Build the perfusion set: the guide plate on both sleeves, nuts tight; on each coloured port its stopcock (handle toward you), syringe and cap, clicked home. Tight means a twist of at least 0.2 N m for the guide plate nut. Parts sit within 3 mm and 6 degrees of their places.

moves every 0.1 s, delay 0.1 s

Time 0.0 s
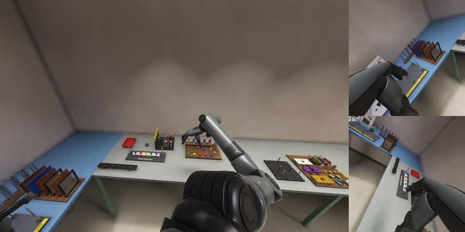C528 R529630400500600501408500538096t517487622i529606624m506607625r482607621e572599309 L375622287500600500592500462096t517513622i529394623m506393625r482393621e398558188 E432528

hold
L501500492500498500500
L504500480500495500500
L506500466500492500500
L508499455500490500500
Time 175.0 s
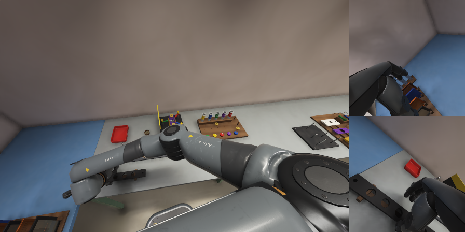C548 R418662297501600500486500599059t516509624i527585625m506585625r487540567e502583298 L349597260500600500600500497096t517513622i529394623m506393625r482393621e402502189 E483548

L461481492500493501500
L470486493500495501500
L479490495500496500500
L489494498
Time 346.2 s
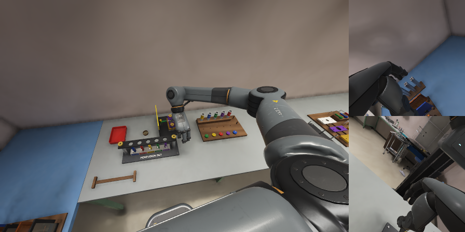C548 R511631337500600496524496403039t517519623i526575625m506574625r487540567e574563323 L335591256500600500600500506096t517513622i529394623m506393625r482393621e401503189 E483548

hold
hold
R492500503500501500500
R482499506500503500500
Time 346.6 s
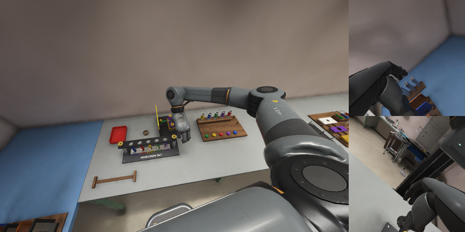C548 R510631338500600496523496403039t517519623i526575625m506574625r487540567e572564323 L334590256500600500600500506096t517513622i529394623m506393625r482393621e401503189 E483548

R475499509500504500500
R473499510500504499500
R477499509500503499500
R483499507501502500500
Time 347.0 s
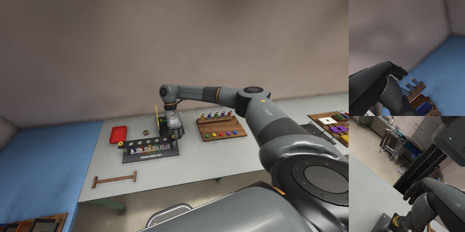C548 R500631341501600495518495402039t517519623i526575625m506574625r487540567e562565325 L335591256500600500600500506096t517513622i529394623m506393625r482393621e401503189 E483548

R491500503
hold
hold
hold
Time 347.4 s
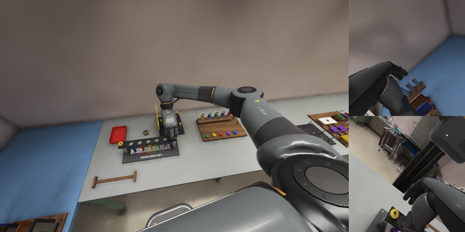C548 R497631342501600496517496402039t517519623i526575625m506574625r487540567e560566325 L334591256500600500600500506096t517513622i529394623m506393625r482393621e401503189 E483548

hold
R503504503500501500500
R505508505500502500500
R504507504
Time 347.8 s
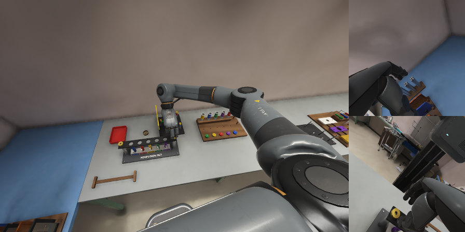C548 R498632343501600496516496401039t517519623i526575625m506574625r487540567e560566325 L335591256500600500600500506096t517513622i529394623m506393625r482393621e401503189 E483548

R502504501
R500504500
R500506500
R500511500
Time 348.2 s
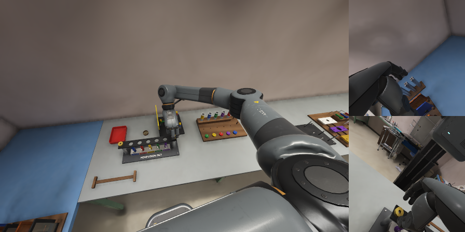C548 R499634344501600496516496401039t517519623i526575625m506574625r487540567e560567325 L334591256500600500600500506096t517513622i529394623m506393625r482393621e401503189 E483548

R500517500
R500518500
R501516500
R501509499
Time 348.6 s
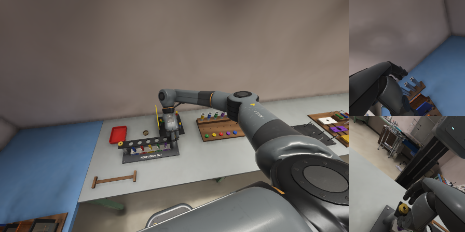C548 R499642344501600496516496401039t517519623i526575625m506574625r487540567e558570324 L335591256500600500600500506096t517513622i529394623m506393625r482393621e401503189 E483548

hold
hold
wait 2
Rt500503500i500498500m500497500
R500499499t500506500i500495500m500494500
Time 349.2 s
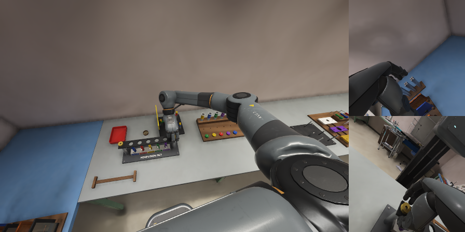C548 R499642344501600496516496401039t517519623i526575625m506574625r487540567e558571324 L334591256500600500600500506096t517513622i529394623m506393625r482393621e401503189 E483548

R500499498500501500500
R500500499t500504500i500495500m500494500
R500500500500502500500t500503500i500495500m500494500
R500500500500505500500t500503500i500495500m500494500
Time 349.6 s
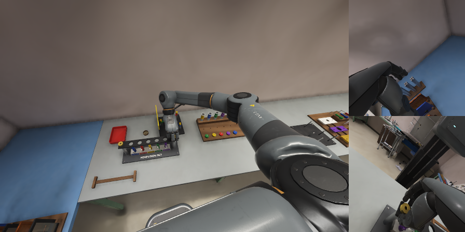C548 R499642343501600496514496401026t517525623i526569625m506567625r487540567e559571324 L334591256500600500600500506096t517513622i529394623m506393625r482393621e401503189 E483548

R501500500500513500500t500504500i500495500m500494500
R501500500500520500500t500504500i500501500m500500499
R501500500500523500500t500499500i500499500m500498499
R501501500500522500500t501511497i499494498m500492497r500500499
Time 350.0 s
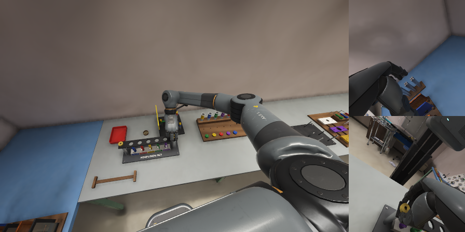C548 R499642344500600496493496400021t517528624i525566625m506564625r487540567e565572323 L335591256500600500600500506096t517513622i529394623m506393625r482393621e401503189 E483548

R500501500500514500500t502522493i499487497m500486495r500500497
R500500500500505500500t504530488i499484495m500483493
Rr500500497
Rt505532487i499485494m500483492r500500497
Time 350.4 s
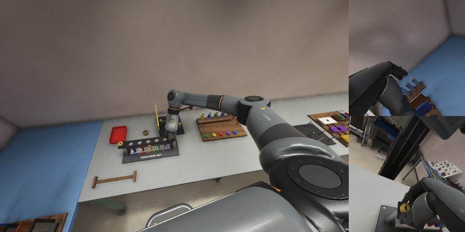C548 R499642343499600496476496403017t516528623i525563624m506562625r487540564e568572322 L334590256500600500600500506096t517513622i529394623m506393625r482393621e401503189 E483548

R500500500500503500500r500500497
R500500500500514500500t506532487i499485495r500500497
R500501500500526500500r500500497
R500502500499533500500
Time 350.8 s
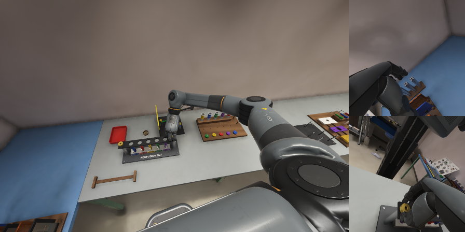C548 R499642343499600497463497407017t513529623i525562624m506562625r487541560e573573320 L335591256500600500600500506096t517513622i529394623m506393625r482393621e401503189 E483548

R500502499499532500500t511532487r500501498
R502502499499520499500t512532487i499484494m500487494
R503502498
R503502497499502500500t510531488m500490495r500501499
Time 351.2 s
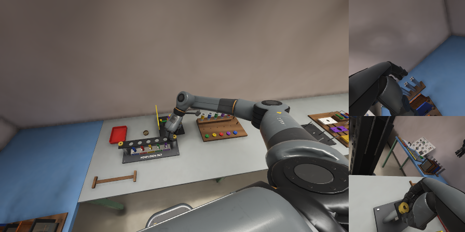C548 R498642344497600498433497426013t510530623i525564625m506556623r487541558e581573317 L335591256500600500600500506096t517513622i529394623m506393625r482393621e401503189 E483548

hold
hold
R504501497499499500500t508523492i499488496m500493496
R504501497499497500500t503508498i500496499m500498499
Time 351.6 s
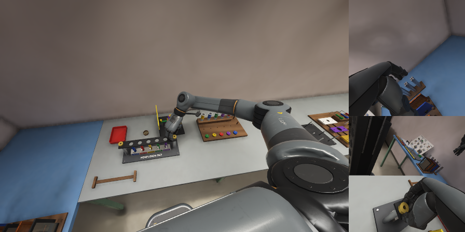C548 R498642344497600498432496427012t509531622i525563625m506555622r487542557e581573316 L335591256500600500600500506096t517513622i529394623m506393625r482393621e401503189 E483548

R504500498499488500500t500499500i500501500m500501500
R504498498499478500500t501498500i500501500m500501500
R504498498499466500500t500497500i500501500m500501500
R503499499500457500500t500497500i500502500m500501499
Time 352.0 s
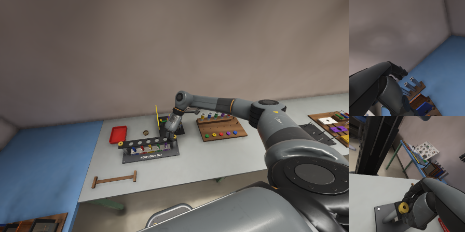C548 R499642343497600497450496413017t509529622i525566625m506559623r487542557e574573320 L335591256500600500600500506096t517513622i529394623m506393625r482393621e401503189 E483548

R503500500500453500500t501495500i501505500m500505499r500499502
R503501501499455499500t504493501i501509500m500512500r500499505
R502500501499471499500t506495501i501505500m500513501r500498506
Rt505498501i500501500m500510501r500499506
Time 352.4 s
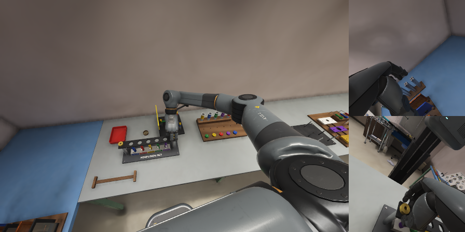C548 R499642343500600496506496400028t511524623i526571625m506566623r487541559e561571324 L335591256500600500600500506096t517513622i529394623m506393625r482393621e401503189 E483548

Rm500502501r500499505
R499500500t502500500r500500503 L501499499
Rm500497500 L500500499
R499500500500499500500t501500500
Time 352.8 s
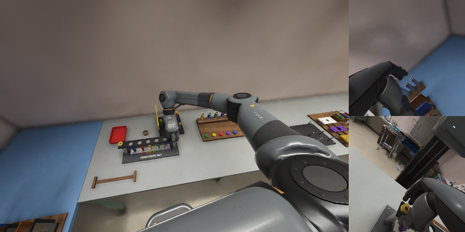C548 R499642343501600496515495401034t516522624i526572625m506573625r487540566e558571324 L334590256500600500600500506096t517513622i529394623m506393625r482393621e401503189 E483548

hold
hold
Rt500502500i500496500m500498500
R501500499500501500500t500508500i499494500m500492500
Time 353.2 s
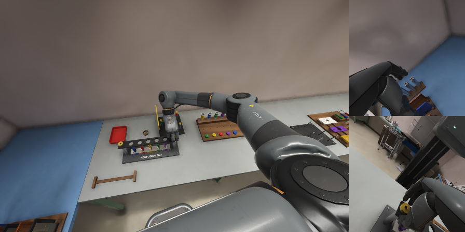C548 R499642343501600496516495401033t517522623i526572625m506571624r487540566e558571324 L334591256500600500600500506096t517513622i529394623m506393625r482393621e401503189 E483548

Rt500510500i499494500m500490500
Rt500504500i499494500m500495500
R500500500500502500500t500499500i500499500m500500499
R500501500500506500500t502516494i499492497m500493496r500500499
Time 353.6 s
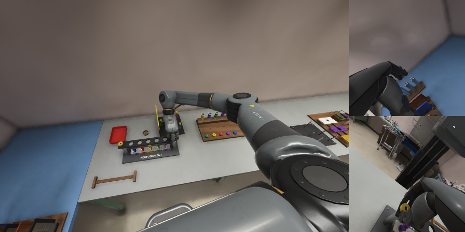C548 R499642343501600495515495401020t517528624i525565625m506565625r487540566e559571324 L334591256500600500600500506096t517513622i529394623m506393625r482393621e401503189 E483548

R501501500501514500500t504533487i499484494m500485493r500500497
R501501500501522500500t504532487m500485494
R500501499500527500500t506534485i499483494m500483493r500500497
R500501499500526500500t509538481i498480492m500481491r500500497
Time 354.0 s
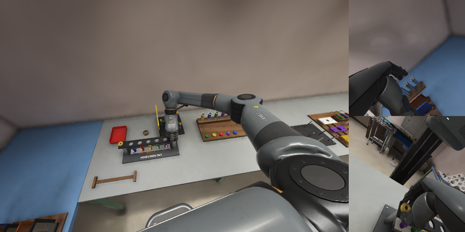C548 R499642343500600496490496401016t514531623i525564624m506563624r487540563e565572322 L334591256500600500600500506096t517513622i529394623m506393625r482393621e401503189 E483548

R501501499500516500500t510541478i498478491m500480490r500500497
Rt511539480i498479492m500481491r500500497 L500500500
Rt512537482i498481493m500483492r500500497
Rt512533485i499483494m500484493
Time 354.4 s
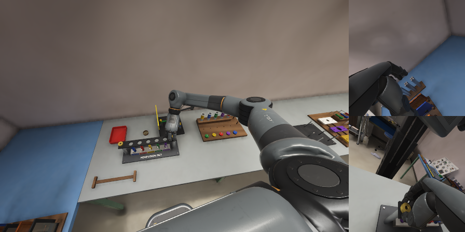C548 R499642343499600496471496404015t511531622i525563624m506563624r487540560e569573321 L334591256500600500600500506096t517513622i529394623m506393625r482393621e401503189 E483548

R500501499500503500500t511528488i499486495m500487494r500501498
R500501499500514500500t511525491i499488496m500489495
R500501499500524499500t511523492i499489496m500490496r500501499
R501501499499519499500t511522492m500491496r500501499
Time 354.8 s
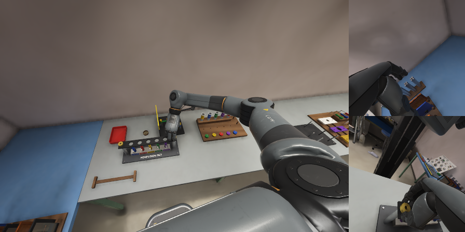C548 R499642343498600497459496409016t512530623i525564624m506562623r487541557e574573319 L335591256500600500600500506096t517513622i529394623m506393625r482393621e401503189 E483548

R502501498499508500500m500494498r500502499
Rt512522492m500496498
Rt512526490i499486495m500495498
Rt510521493i499489496m500496498
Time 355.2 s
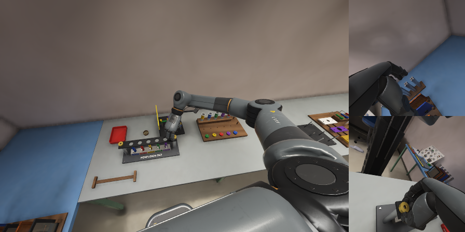C548 R498642343497600497449496414015t512530622i525565624m506559622r486543556e576573318 L335591256500600500600500506096t517513622i529394623m506393625r482393621e401503189 E483548

Rt503507498i500496499m500499499
R503501497499498499500t500499500i500501500m500501500
R503499498499489500500t500499500m500501500
R503498499499479500500t501498500i500502500m500502500
R502498500500472500500t501498500i500503500m500502500
R501498501500468500500t501495500i501506500m500505500r500499502
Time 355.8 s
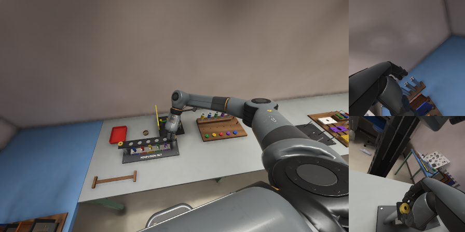C548 R499642343498600496467496406021t512527623i525566624m506563623r486543556e569573321 L334591256500600500600500506096t517513622i529394623m506393625r482393621e401503189 E483548

R500499501500466500500t503494500m500508500r500498506
R500501501500469500500t503496501i500502500m500509501r500497506
R499501501500481500500t503499500m500505501r500498506
R499500500500493500500t502500500m500501501r500499505
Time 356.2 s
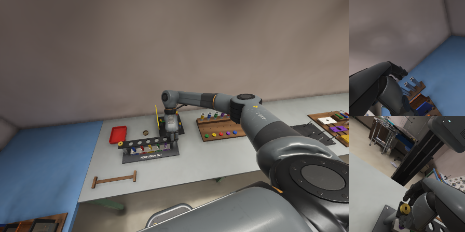C548 R499642343500600496513496401034t515521623i526571624m506572624r487540562e559571324 L335591256500600500600500506096t517513622i529394623m506393625r482393621e401503189 E483548

Rt501501500
R501500500i500501500
R501498501t501497500i500503500m500502500
R503491502500498500500
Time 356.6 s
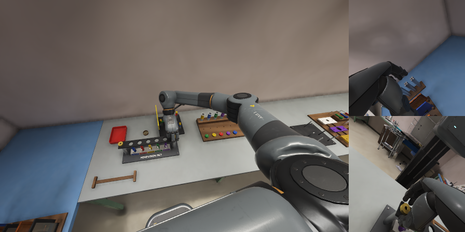C548 R499642343500600496516496401033t516522623i526572624m506572624r487540566e559571324 L334591256500600500600500506096t517513622i529394623m506393625r482393621e401503189 E483548

R506483505500493500500m500502500
R514482512500485500500
R522487518499478501500
R525492521499474501500e497483504
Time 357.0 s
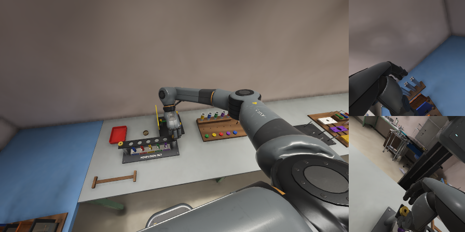C548 R503636347501600496531496405038t517519623i526574624m506574624r487540566e559566325 L334591256500600500600500506096t517513622i529394623m506393625r482393621e401503189 E483548

R526494522499473500500r500500501e495478505
R526495522500473500500e495474506
R526496522500473501500e499476504 L500500500
R526498521499472501500
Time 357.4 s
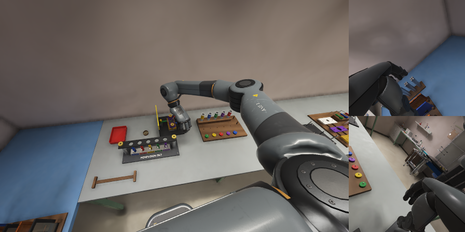C548 R514633356502600496566496425038t517519623i526574624m506574624r487540567e558556327 L335591256500600500600500506096t517513622i529394623m506393625r482393621e401503189 E483548

R526499521499473500500
R526499521499473500500
R525499522499472501500
R525500522500473501500
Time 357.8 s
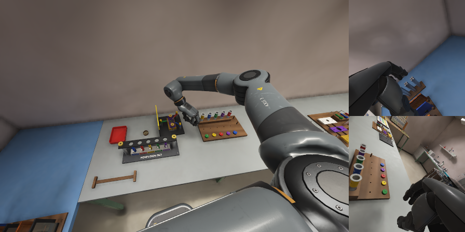C548 R526633366503600496591495458038t517519623i526574624m506574624r487540567e561551327 L335591256500600500600500506096t517513622i529394623m506393625r482393621e401503189 E483548

R526500521500473500500
R526500520499473500500
R526501520499473500500
R526502521499473501500
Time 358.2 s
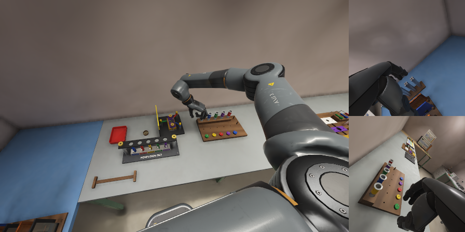C548 R537633375505600496600495498038t517519623i526574624m506574624r487540567e568546326 L335591256500600500600500506096t517513622i529394623m506393625r482393621e401503189 E483548

R525502521499472501500
R525503521500473500500
R526504521500473500500
R526506521500473500500
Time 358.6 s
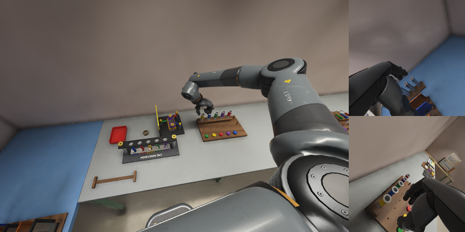C548 R548634385506600498592495538038t517519623i526574624m506574624r487540567e577542322 L335591256500600500600500506096t517513622i529394623m506393625r482393621e401503189 E483548

R526508520500473500500
R525510519499474501500
R523512518499477501500
R517514514500483500500
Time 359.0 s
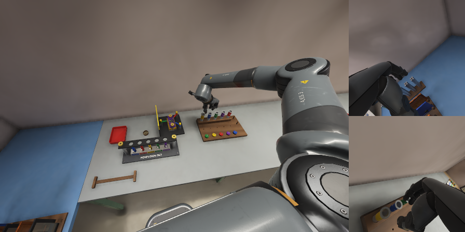C548 R559638394507600499570496571038t517519623i526574624m506574624r487540567e586542318 L334591256500600500600500506096t517513622i529394623m506393625r482393621e401503189 E483548

R511514509501489500500
R505508504501494501500
hold
R499500500
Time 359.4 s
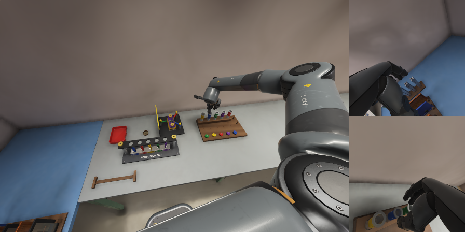C548 R563642397507600501559495581038t517519623i526574624m506574624r487540567e587543317 L334591256500600500600500506096t517513622i529394623m506393625r482393621e401503189 E483548

hold
R500501500t500498500i500503500m500502500
R499505499
R497508499
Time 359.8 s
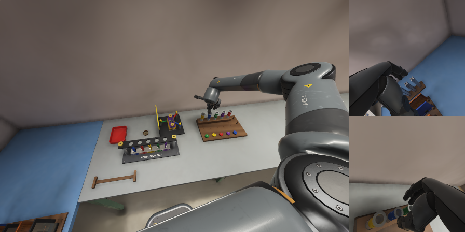C548 R563642397507600501559495581040t517518623i526575624m506575624r487540567e587544318 L335591256500600500600500506096t517513622i529394623m506393625r482393621e401503189 E483548

R497507499
R499503500
R500502500
R500503500
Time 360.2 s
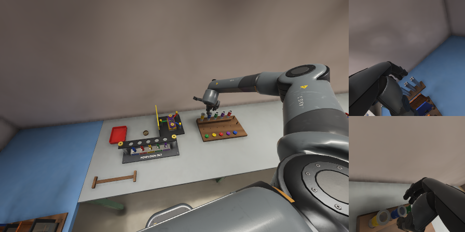C548 R562645397507600501559495581042t517517623i526577624m506576624r487540567e586545318 L335591256500600500600500506096t517513622i529394623m506393625r482393621e401503189 E483548

R500508500
R500514500
R500516499
R500514500
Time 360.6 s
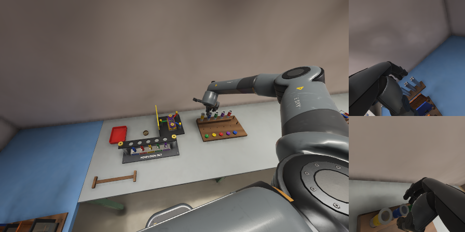C548 R562649397507600501559495581042t517517623i526577624m506576624r487540567e584548319 L335591256500600500600500506096t517513622i529394623m506393625r482393621e401503189 E483548

R501509500
hold
hold
hold
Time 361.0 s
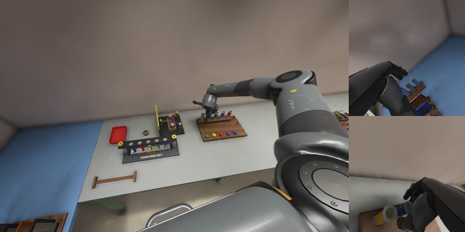C548 R562652397507600501559495581043t517517623i526577624m506576624r487540567e584549320 L334591256500600500600500506096t517513622i529394623m506393625r482393621e401503189 E483548

hold
Rt500502500i500498500m500497500
Rt500505500i500496500m500495500
Ri500496500
Ri500496500m500495500
Rt500503500i500496500m500495500
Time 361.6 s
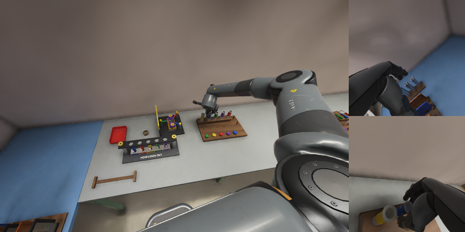C548 R562652397507600501559495581034t517521623i526573624m506571624r487540567e584549320 L335591256500600500600500506096t517513622i529394623m506393625r482393621e401503189 E483548

Ri500496500m500495500
Rt500503500i500496500m500495500
Ri500496500m500495500
Rt500503500i500496500m500495500
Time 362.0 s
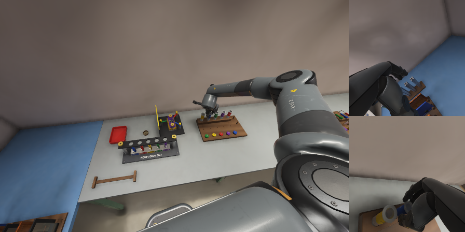C548 R562652397507600501559495581026t517524623i525568624m506565624r487540567e584549320 L335591256500600500600500506096t517513622i529394623m506393625r482393621e401503189 E483548

Ri500496500m500495500
Rt500503500i500496500m500495500
Rt500503500i500496500m500495500
Rt500499500i500496500m500500499
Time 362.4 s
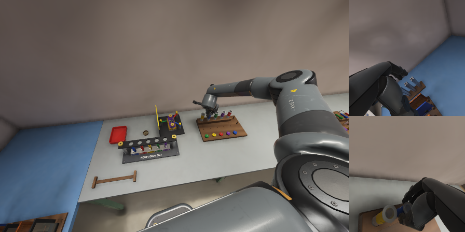C548 R562652397507600501559495581018t517526623i525563624m506560625r487540567e584549320 L335591256500600500600500506096t517513622i529394623m506393625r482393621e401503189 E483548

Ri500496500m500501499
Ri500496500
Ri500496500
Rt500506499i500498499m500498499
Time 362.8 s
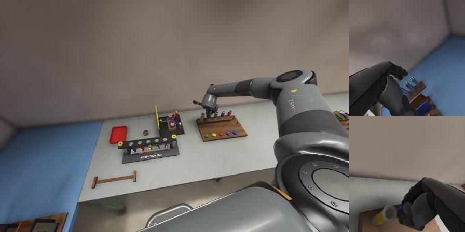C548 R562652397507600501559495581018t517525623i525559625m506560624r487540567e584549320 L335591256500600500600500506096t517513622i529394623m506393625r482393621e401503189 E483548

Rt501515497i500495498m500494498r500500497
R500498500t501518496i499493497m500493497
R500488500t502518495i499491497m500492497r500500497
R499476500t502520493i499489495m500489495r500500497
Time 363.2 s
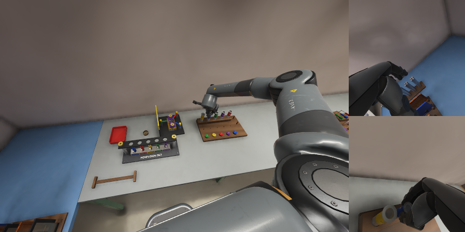C548 R562652397507600501559495581013t517529623i525559624m506560624r487540564e584548319 L334591256500600500600500506096t517513622i529394623m506393625r482393621e401503189 E483548

R497464498t502522493i499488495r500500497
R494455497r500500497
R486449493t503523492i499488495m500488494r500500497
R476449488t504526490i499486494m500486493
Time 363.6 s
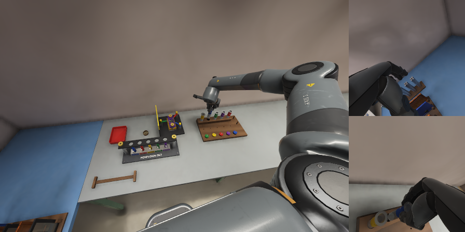C548 R560635396507600502559495581012t517530623i524558624m506559624r487540561e589538315 L334591256500600500600500506096t517513622i529394623m506393625r482393621e401503189 E483548

R464454483t504530488i499484494m500485492r500501497
R456462479t504531487i499484493m500484492
R449473476i499483493
R446483474t504530487r500501499
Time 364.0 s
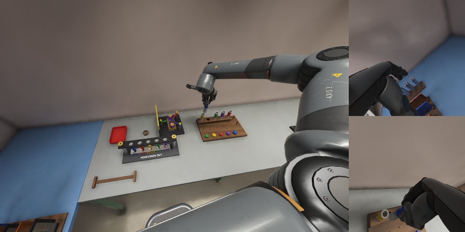C548 R544616388506600502559495581012t517530623i524558624m506559624r487541557e587531315 L334591256500600500600500506096t517513622i529394623m506393625r482393621e401503189 E483548

R444491473499501499500
R444496472t504527489i499485493m500485492r500501499e466497516
R444499472t503524491i499486494m500486493r500501499
R444499472t502520493i499488495m500488494
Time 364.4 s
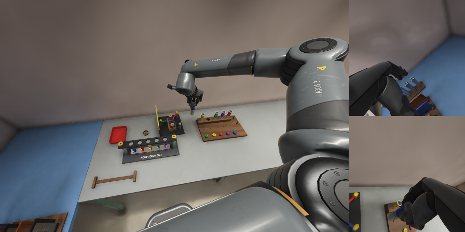C548 R520613376507600501559495580012t517530623i525558624m506559624r487542556e574530322 L335590256500600500600500506096t517513622i529394623m506393625r482393621e401503189 E483548

R444500472t503522492
R444500472t502521493
R444500473500499500500t503524492i499487495m500487494
R444500473t503527489i499485494m500485492
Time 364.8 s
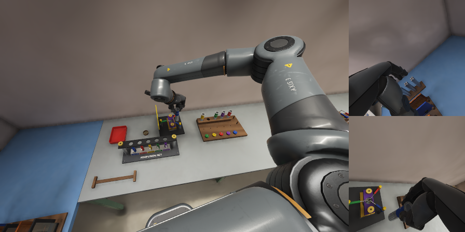C548 R496612364507600501559495580012t517530623i525558624m506559624r486543556e555532326 L334590256500600500600500506096t517513622i529394623m506393625r482393621e401503189 E483548

R444500473t504531487i499484493m500484491
R444499472
R444500472
R444501472m500484492
